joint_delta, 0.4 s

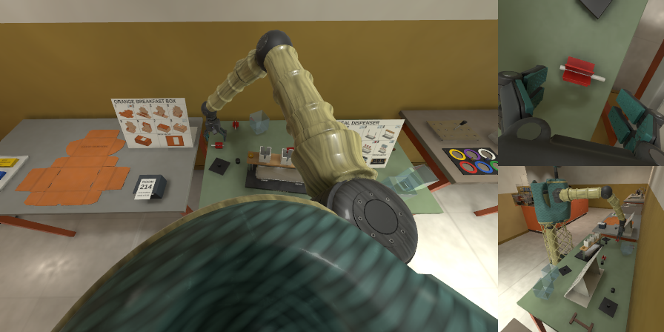R joints 98 26 33 75 -60 -43 67, 844 -283 813, -1 0 -100, 58 81 -1, 102. Torso joints 800. Base. Head -34 57. Camera 107 -40 1635, 45 -30 -84, -56 -83 0

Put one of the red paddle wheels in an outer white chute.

R448491512462488517491500 T506 B500500500 E501500
